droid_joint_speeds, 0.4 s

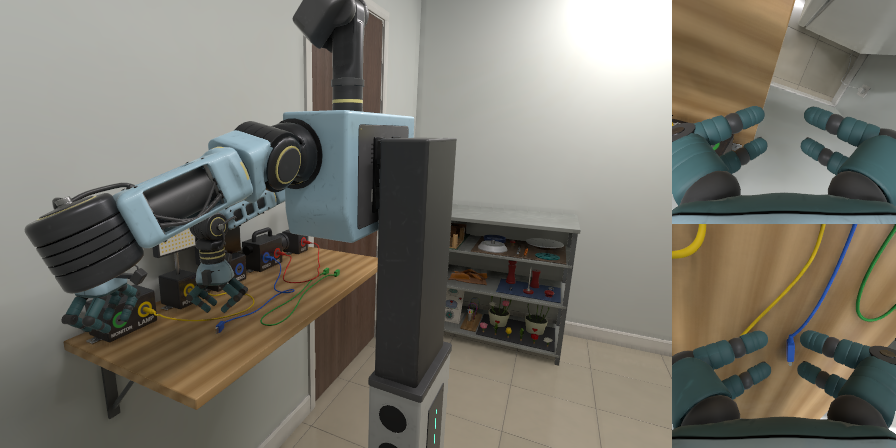R joints 69 -2 -100 80 -107 80 63, 363 86 37, -4 -4 -100, -92 -38 5, 27, tips 19 -22 109, 19 22 109, -19 21 110, -19 -21 109. L joints 14 73 -27 118 -111 87 145, 383 348 101, -1 0 -100, -36 93 1, 34, tips 19 25 109, 19 -25 110, -19 -25 110, -19 25 110. Torso joints 846. Base. Camera -348 733 472, 49 -84 -22, -86 -51 0

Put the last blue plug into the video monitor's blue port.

[-0.17, -0.53, 0.00, -1.12, 0.32, 0.35, -0.49, 0.86, 0.000, 0.007, -0.003, 0.000, -0.008, -0.003, 0.000, -0.008, -0.005, 0.000, 0.008, -0.003, 0.00, 0.00, 0.00, 0.01, 0.00, 0.00, 0.01, 0.69, 0.000, 0.000, 0.000, 0.000, 0.000, 0.000, 0.000, 0.000, 0.000, 0.000, 0.000, 0.000, 0.000, 0.000, 0.000, 0.000]
